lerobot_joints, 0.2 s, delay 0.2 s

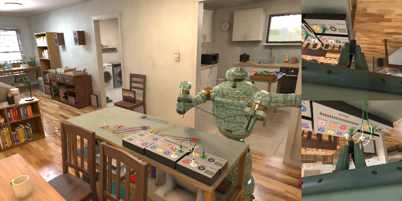R joints 81 22 -20 104 104 -139 56, 632 -173 259, 60 34 -72, -59 80 -11, 13. L joints 138 54 -106 99 115 -78 52, 639 275 239, 55 -15 -82, 26 97 0, 13. Torso joints 187. Base. Camera 1853 594 758, -72 -64 -28, -66 75 -3
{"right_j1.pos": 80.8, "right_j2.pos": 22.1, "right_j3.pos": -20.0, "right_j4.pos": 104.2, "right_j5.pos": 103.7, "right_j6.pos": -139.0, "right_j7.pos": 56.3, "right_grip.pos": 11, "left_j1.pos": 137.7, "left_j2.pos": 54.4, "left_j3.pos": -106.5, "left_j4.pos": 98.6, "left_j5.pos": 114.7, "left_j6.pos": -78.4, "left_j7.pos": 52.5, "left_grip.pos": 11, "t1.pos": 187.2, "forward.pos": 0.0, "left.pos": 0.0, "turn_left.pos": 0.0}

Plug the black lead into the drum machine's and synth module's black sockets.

{"right_j1.pos": 85.4, "right_j2.pos": 26.2, "right_j3.pos": -27.1, "right_j4.pos": 99.9, "right_j5.pos": 111.8, "right_j6.pos": -139.6, "right_j7.pos": 69.0, "right_grip.pos": 0, "left_j1.pos": 137.7, "left_j2.pos": 54.3, "left_j3.pos": -106.5, "left_j4.pos": 98.6, "left_j5.pos": 114.7, "left_j6.pos": -78.3, "left_j7.pos": 52.4, "left_grip.pos": 0, "t1.pos": 187.6, "forward.pos": 0.2, "left.pos": 0.0, "turn_left.pos": 0.0}
